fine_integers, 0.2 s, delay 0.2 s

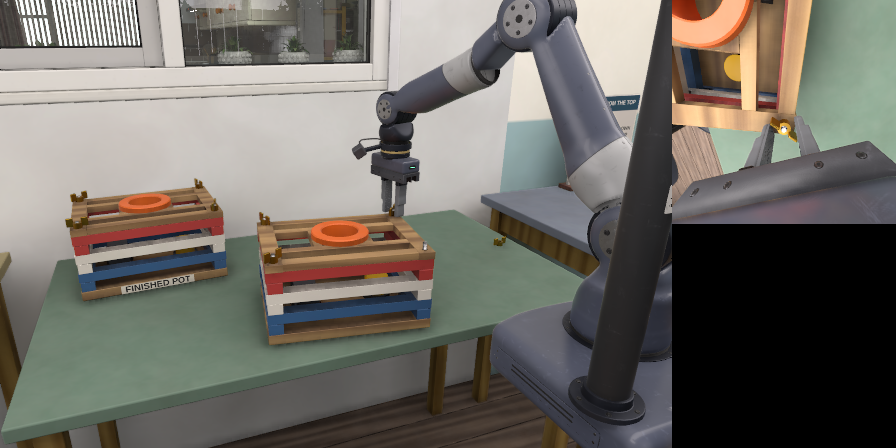R 534 169 183, 0 0 -100, 97 24 0, 32. Base. Camera -453 674 549, 88 -33 -34, -35 -94 0
53414,16926,18282,-19336,-24753,15,3164,0,0,0

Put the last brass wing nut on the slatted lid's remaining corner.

53432,16902,19111,-19396,-24706,20,3428,16,20,1
